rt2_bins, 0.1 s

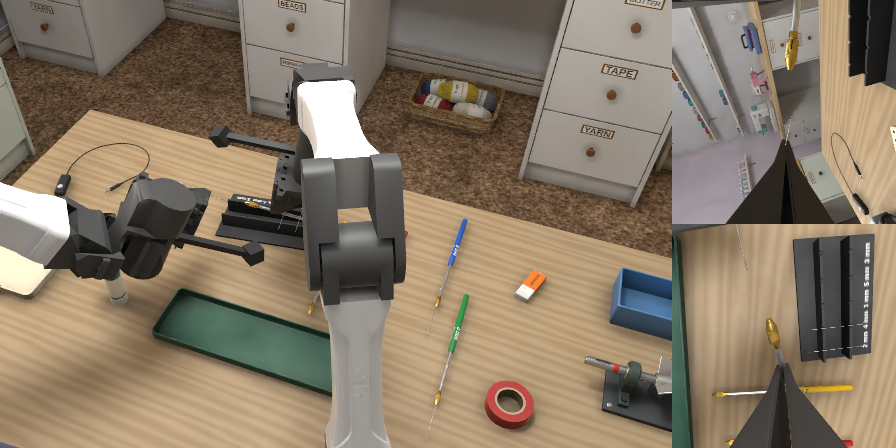R 439 -88 924, 12 17 -98, 98 15 14, 3. L 414 9 948, 96 18 -22, -28 37 -89, 0. Camera -261 -332 1642, 68 15 -71, 23 -97 2

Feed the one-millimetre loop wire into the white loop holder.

0 128 130 129 128 129 125 255 129 128 129 127 126 130 255
